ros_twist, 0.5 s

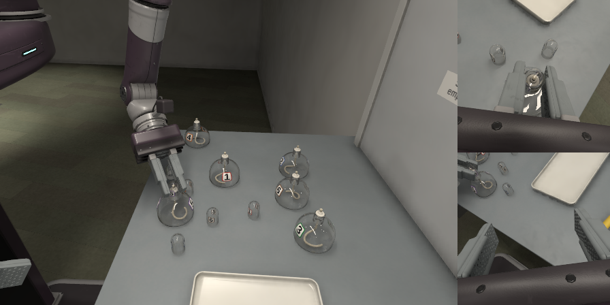R 330 -309 157, 59 57 -57, 65 -76 -8, 94. L 409 -25 74, 42 -69 -59, -86 -52 0, 23. Camera 512 -432 423, 0 84 -54, 100 2 3

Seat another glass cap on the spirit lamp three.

right_twist: {linear: {x: 0.000, y: 0.000, z: 0.000}, angular: {x: 0.00, y: 0.00, z: 0.00}}
right_gripper: {position: 0.094}
left_twist: {linear: {x: -0.001, y: 0.002, z: 0.002}, angular: {x: -0.01, y: -0.01, z: 0.00}}
left_gripper: {position: 0.050}
